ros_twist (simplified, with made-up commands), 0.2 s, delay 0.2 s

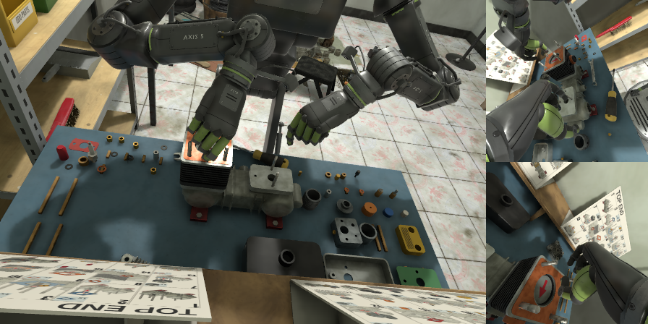R 469 -154 212, 3 -38 -92, 100 -3 5, 13, tips 17 28 106, 17 67 108, 6 44 72, -10 41 64, -22 40 57. L 371 74 181, -1 0 -100, -31 95 0, 39, tips 15 -10 124, 15 -84 125, 7 -43 74, -10 -40 66, -21 -39 60. Base. Camera 891 -154 662, -66 13 -74, -1 98 18

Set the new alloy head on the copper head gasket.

right_twist: {linear: {x: 0.002, y: 0.002, z: 0.005}, angular: {x: 0.00, y: 0.00, z: 0.00}}
right_gripper: {position: 0.013}
right_thumb: {thumb_x: 0.000, thumb_y: 0.000, thumb_z: 0.000}
right_index: {index_x: 0.000, index_y: 0.000, index_z: 0.000}
right_middle: {middle_x: 0.000, middle_y: 0.000, middle_z: 0.000}
right_ring: {ring_x: 0.000, ring_y: 0.000, ring_z: 0.000}
right_little: {little_x: 0.000, little_y: 0.000, little_z: 0.000}
left_twist: {linear: {x: 0.000, y: 0.000, z: 0.000}, angular: {x: 0.00, y: 0.00, z: 0.00}}
left_gripper: {position: 0.039}
left_thumb: {thumb_x: 0.000, thumb_y: 0.000, thumb_z: 0.000}
left_index: {index_x: 0.000, index_y: 0.000, index_z: 0.000}
left_middle: {middle_x: 0.000, middle_y: 0.000, middle_z: 0.000}
left_ring: {ring_x: 0.000, ring_y: 0.000, ring_z: 0.000}
left_little: {little_x: 0.000, little_y: 0.000, little_z: 0.000}
cmd_vel: {linear: {x: 0.000, y: 0.000}, angular: {z: 0.00}}
